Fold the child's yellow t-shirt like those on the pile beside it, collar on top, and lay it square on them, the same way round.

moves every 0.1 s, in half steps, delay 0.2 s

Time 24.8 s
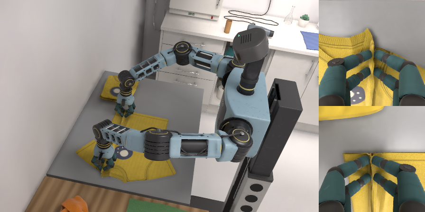C540 R480787569500600500598501482001t519490627i519507626m481509627r481491627e548706595 L465787481500600500402500518001t518510627i519493626m481491627r481508627e517700434

Rt500500501i500500501m500498500r500502500 Lt500499500i500502500m500502500r500498500
Rt500499502i500502502m500500501r500500501 Lt500500501i500500501m500501501r500499501
Rt500499501i500503502m500501501r500500501 Lt500501501i500498501m500499501r500501501
Rt500498501i500503502m500502501r500499501 Li500497501m500498501r500502501
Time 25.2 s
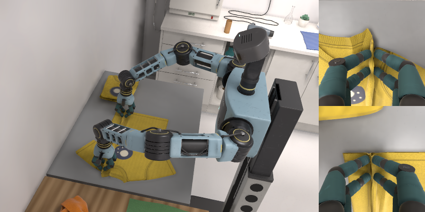C540 R481787569499600500598501482003t519489629i519508628m481509629r481490628e548706595 L465787481500600500402500518002t518511629i519492628m481491628r481509628e517700434

Rt500498501i500503501r500499501 Lt500502501i500497501m500498501r500502501
Rt500497501i500505501m500503501r500497501 Lt500503502i500496502m500496502r500503502
Rt500497502i500506503m500504502r500496502 Lt500501501i500499501m500499501r500501501
Ri500506503m500504502r500495502 Lt500498499i500504499m500504499r500496499
R502506501t500501500i500499500m500499500r500502500 Lt500492497i500513495m500513495r500487495
R502506501t500509496i500486494m500486494r500515494 L502506501t500487494i500519490m500520490r500480490
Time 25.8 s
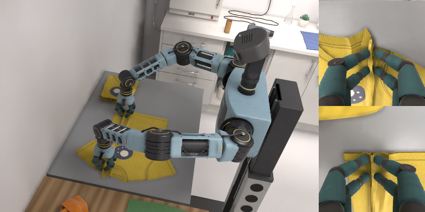C540 R481787569499600500598501482007t519488630i519511629m481511629r481489629e548706595 L465787481500600500402500518006t518512630i519489629m481489629r481511630e517700434

Rt500516492i500476487m500476487r500525487 L502504501
R502504501i500479489m500478488r500522488 Lt500489495i500517492m500518491r500483491
Rt500519489i500472482m500471481r500529481 Lt500483491i500525485m500526484r500474484
Rt500520489i500471481m500469480r500530480 Lt500479488i500530480m500531479r500470479
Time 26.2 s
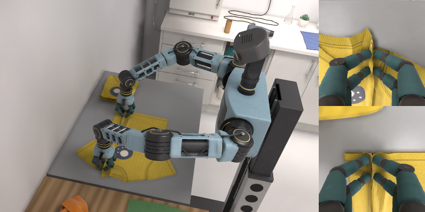C540 R481787569499600500598501482001t519490629i519508628m481509629r481492629e548706595 L465787481500600500402500518001t518510629i519492628m481491629r481508629e517700434

Rt500524485i500466474m500464473r500535473 Lt500475485i500534474m500535473r500465473
R502506501t500525484i500465472m500463471r500536471 Lt500474484i500535473m500536472r500464472
Rt500526484 Li500535472m500536471r500464471
Ri500465472
L500506500
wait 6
R500498500 L503498499499500502500
R500488500499500502500 L502488501
R500474500500500504500 L500474500500500504500
R502460501500500506500 L500460500502500507500
